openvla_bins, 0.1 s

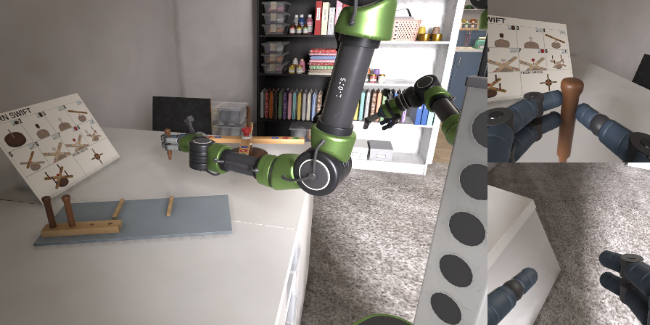R 503 -141 1318, -16 40 90, 97 -10 22, 59, tips 0 -39 145, 12 37 146, -12 37 146. L -241 -77 1127, -78 -15 61, 63 -29 72, 11, tips 0 14 144, 12 -13 146, -12 -13 146. Base. Camera 511, -1 -93 -37

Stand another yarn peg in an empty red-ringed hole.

128 128 128 128 128 128 121 128 128 128 128 128 128 128 128 128 137 119 142 128 133 130 0 128 128 128 128 128 128 128 128 128 128 128 128
